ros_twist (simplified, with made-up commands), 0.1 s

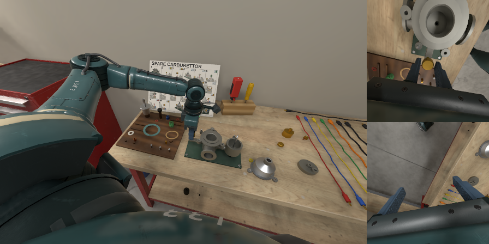R 362 -318 1101, -1 0 -100, 50 87 0, 110. L 440 272 905, 0 0 -100, -91 -42 0, 32. Base. Head 38 42. Camera 96 51 1333, 59 46 -66, 61 -79 0

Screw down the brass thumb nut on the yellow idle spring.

right_twist: {linear: {x: 0.000, y: 0.000, z: 0.000}, angular: {x: 0.00, y: 0.00, z: 0.00}}
right_gripper: {position: 0.110}
left_twist: {linear: {x: -0.001, y: -0.005, z: 0.003}, angular: {x: 0.00, y: 0.01, z: 0.03}}
left_gripper: {position: 0.032}
cmd_vel: {linear: {x: 0.000, y: 0.000}, angular: {z: 0.00}}
head: {pan: 0.00, tilt: 0.00}
